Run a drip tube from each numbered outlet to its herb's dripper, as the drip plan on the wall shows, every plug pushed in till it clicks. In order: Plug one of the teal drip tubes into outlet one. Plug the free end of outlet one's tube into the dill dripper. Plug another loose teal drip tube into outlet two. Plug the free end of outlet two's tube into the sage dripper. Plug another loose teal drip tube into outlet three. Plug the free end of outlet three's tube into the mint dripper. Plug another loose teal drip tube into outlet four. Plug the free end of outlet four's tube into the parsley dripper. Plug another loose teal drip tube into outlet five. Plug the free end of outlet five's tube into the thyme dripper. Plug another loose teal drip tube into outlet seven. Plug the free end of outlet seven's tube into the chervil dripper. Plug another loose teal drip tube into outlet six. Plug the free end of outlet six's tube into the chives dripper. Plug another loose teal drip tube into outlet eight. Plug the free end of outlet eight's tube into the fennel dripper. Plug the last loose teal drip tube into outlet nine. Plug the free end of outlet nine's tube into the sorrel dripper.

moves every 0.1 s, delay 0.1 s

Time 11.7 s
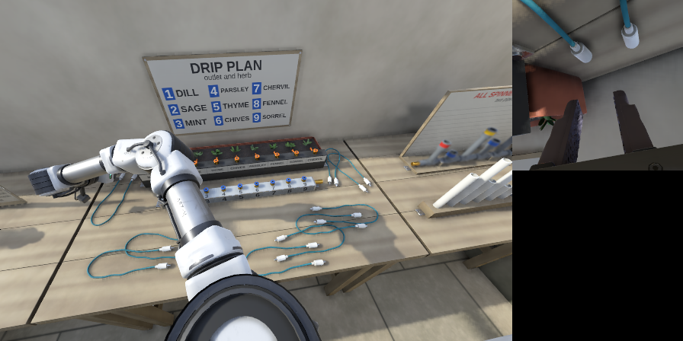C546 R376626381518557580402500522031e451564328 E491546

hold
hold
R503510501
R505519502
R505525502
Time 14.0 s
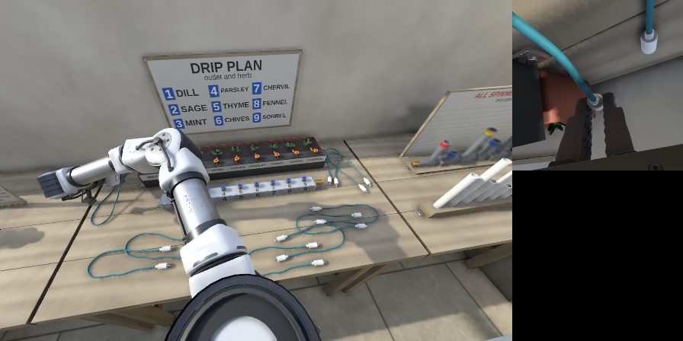C546 R381624380515558580402500518012e455564330 E491546

R513463493484468500500
R512468493482462498500e571468510
R510471492481461496500e563479505
R509474492482461494500
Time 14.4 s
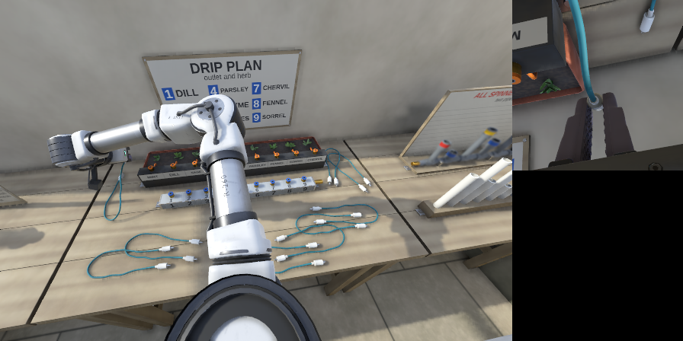C546 R387608377484575565403501474012e481549336 E491546

R508475492483460492500
R508476492484460489500
R508477492486460487500
R509479491489461486500
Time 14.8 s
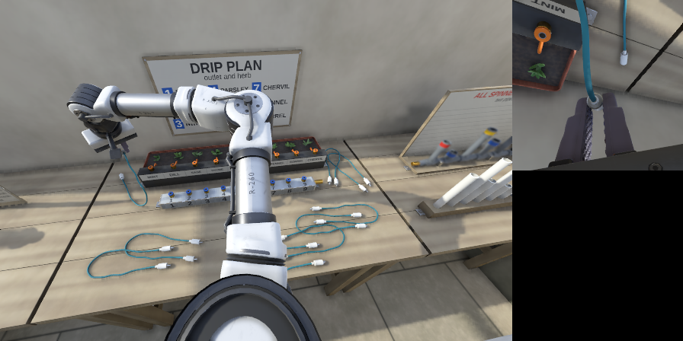C546 R390598373468590529433501425012e496547337 E491546

R510479491491461484500
R511479490494460483500
R512481490496460482500
R516488489499461481500
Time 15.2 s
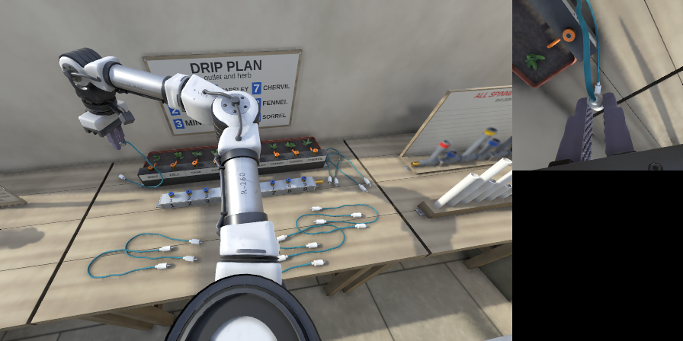C546 R395589369482598503485500401012e489547336 E491546

R519496488502461481500
R520506489505461482500
R519513489507461483500
R519518489509462484500
